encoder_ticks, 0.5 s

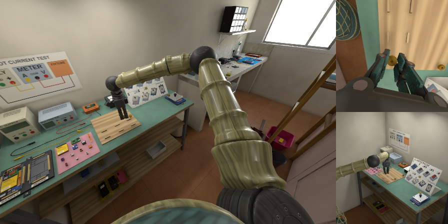R joints 113 30 59 92 110 71 -30, 807 -103 116, 0 0 -100, 99 -11 0, 22. Torso joints 594. Base. Camera 124 -45 634, 67 -40 -62, -51 -86 0
3336,2385,2720,3097,3303,2861,1704,22,594,0,0,2048

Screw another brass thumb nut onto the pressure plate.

3333,2385,2719,3092,3304,2861,1700,13,594,9,0,2040
